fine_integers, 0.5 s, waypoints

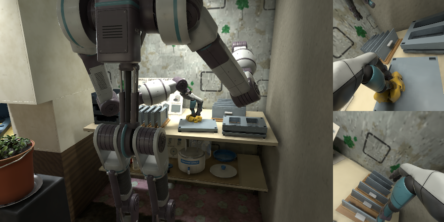R 761 -402 1019, 0 0 -100, 100 0 0, 119, tips 21 -14 152, 30 130 154, 6 130 155. L 589 -172 814, -1 -1 -100, -75 67 0, 0, tips 21 -47 153, 31 -64 155, 6 -62 153. Base. Camera -856 -376 1253, 93 26 -27, 26 -96 -3
76136,-40214,101862,-22210,-22205,8,11900,2128,-1365,15189,2995,12962,15359,574,13027,15450,58926,-17165,81449,12800,-28598,68,0,2123,-4742,15340,3139,-6429,15510,647,-6219,15276,0,0,0

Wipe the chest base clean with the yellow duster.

76093,-40211,101861,-22210,-22207,4,11900,2124,-1353,15192,2996,12954,15362,572,13022,15453,58897,-17285,80528,12802,-28607,120,0,2592,-8435,13591,2791,-3919,14292,701,-5382,14781,2,7,3
